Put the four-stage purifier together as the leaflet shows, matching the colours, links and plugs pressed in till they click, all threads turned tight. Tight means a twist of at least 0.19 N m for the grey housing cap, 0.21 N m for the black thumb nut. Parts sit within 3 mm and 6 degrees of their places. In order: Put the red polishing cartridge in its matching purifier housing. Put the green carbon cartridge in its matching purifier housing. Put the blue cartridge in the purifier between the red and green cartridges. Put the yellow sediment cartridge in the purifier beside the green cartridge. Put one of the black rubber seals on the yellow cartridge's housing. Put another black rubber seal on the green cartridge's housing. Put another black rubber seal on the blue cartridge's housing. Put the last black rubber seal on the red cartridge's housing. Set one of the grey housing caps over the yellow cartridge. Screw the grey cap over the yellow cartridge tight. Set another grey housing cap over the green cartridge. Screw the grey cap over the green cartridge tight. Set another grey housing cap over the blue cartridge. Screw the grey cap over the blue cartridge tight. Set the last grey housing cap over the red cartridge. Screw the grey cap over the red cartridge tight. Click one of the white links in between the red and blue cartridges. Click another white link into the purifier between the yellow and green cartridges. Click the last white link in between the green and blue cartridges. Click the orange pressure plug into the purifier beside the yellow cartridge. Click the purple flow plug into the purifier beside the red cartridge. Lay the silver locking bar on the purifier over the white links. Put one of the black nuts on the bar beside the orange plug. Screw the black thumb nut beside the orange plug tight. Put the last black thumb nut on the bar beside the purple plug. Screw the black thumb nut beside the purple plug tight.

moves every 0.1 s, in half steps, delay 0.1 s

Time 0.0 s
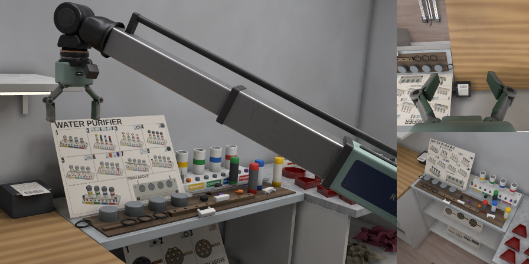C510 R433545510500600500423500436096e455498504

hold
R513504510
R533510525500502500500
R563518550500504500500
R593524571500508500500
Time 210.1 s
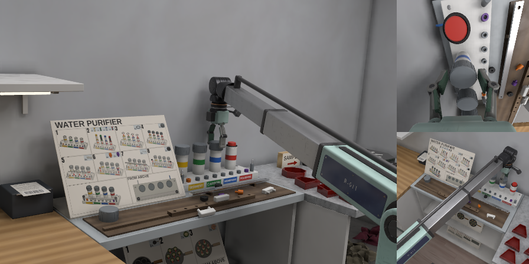C510 R524590695500600500571500430064e534538673

hold
hold
hold
hold
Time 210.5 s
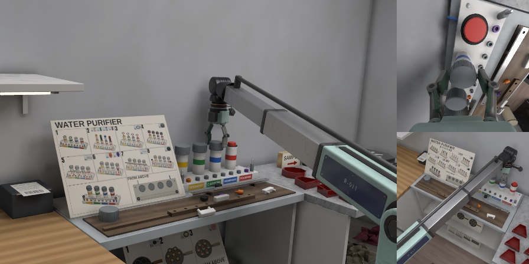C510 R524590695500600500581500442064e534538673

R500500500500500500460
R500500500500506500460
R500500500500542500460
R500500500500584500490
R500500500500616500490
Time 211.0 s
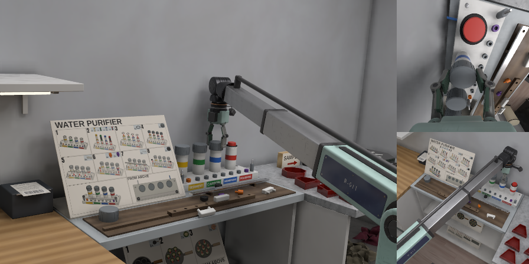C510 R524590695500600500574500433054e534538673

R500500500500630500490
R500500500500634500500
R500500500500636500500
R500500500500636500500
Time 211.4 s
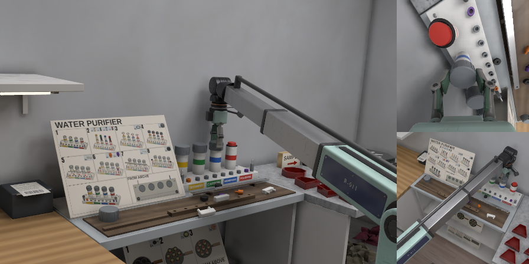C510 R524590695500600500510500401054e534538673

R500500500500636500500
R500500500500636500500
R500500500500636500500
R500500500500636500500
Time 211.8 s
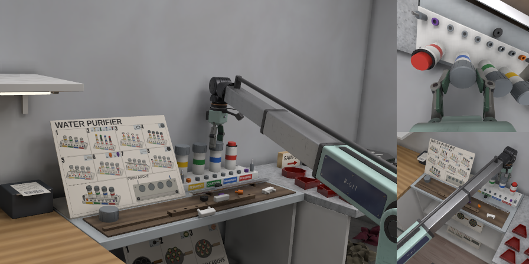C510 R524590695500600500438500422054e534538673

R500500500500636500500
R500500500500636500500
R500500500500628500500
R500500500500592500500
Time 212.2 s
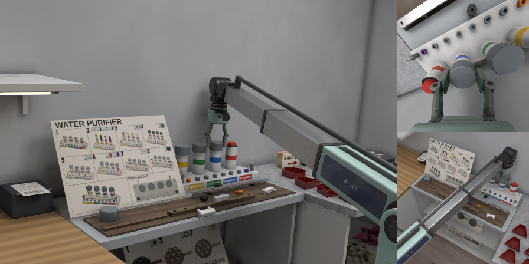C510 R524590695500600500401500488054e534538673

R500500500500550500500
hold
R500500500500506500500
hold
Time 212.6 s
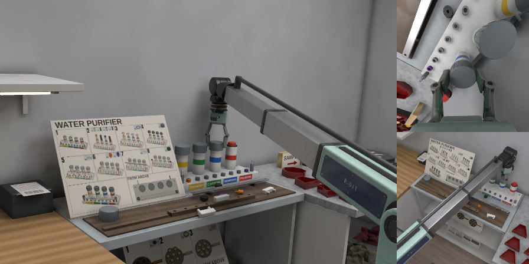C510 R524590695500600500402500519054e534538673

hold
hold
R500500500500528500500
R500500500500556500500
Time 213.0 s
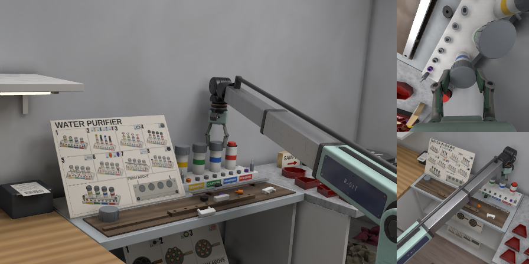C510 R524590695500600500402500522054e534538673

R500500500500578500500
R500500500500580500500
R500500500500560500500
hold
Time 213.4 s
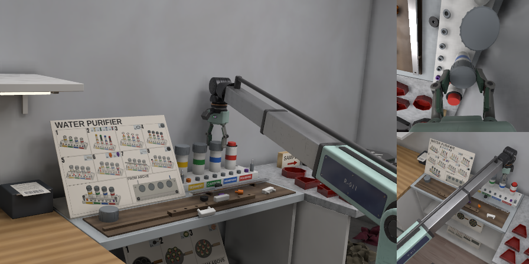C510 R524590695500600500420500560054e534538673

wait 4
R500500500500504500512
hold
hold
hold
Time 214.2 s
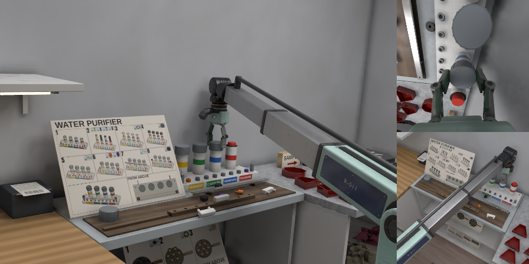C510 R524590695500600500423500563054e534538673

hold
hold
hold
hold
hold
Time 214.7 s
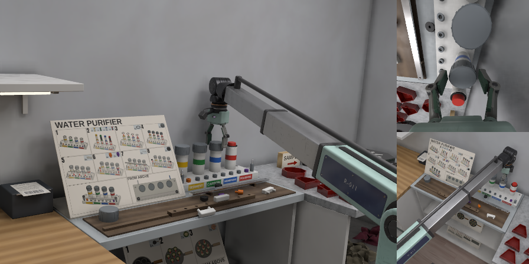C510 R524590696500600500423500564067e534538673

hold
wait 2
R498478499
R496456494500498500500
R483444473500490500500
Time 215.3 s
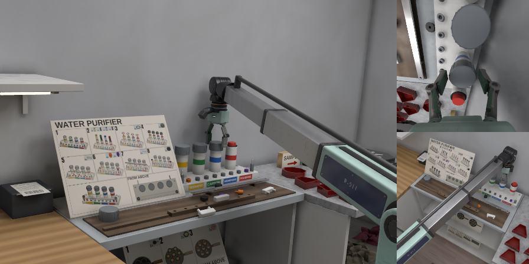C510 R524587695500600500423500564067e534535673

R467446446500480500500
R449454412500466500500
R433460388500458500500
R424462373500452500500
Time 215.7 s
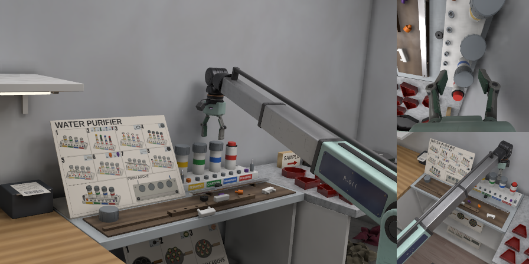C510 R516579684500600500414500551067e528528662

R421464367498450499500
R419472366498448499500
R419476366500448500500
R420486364500448500500
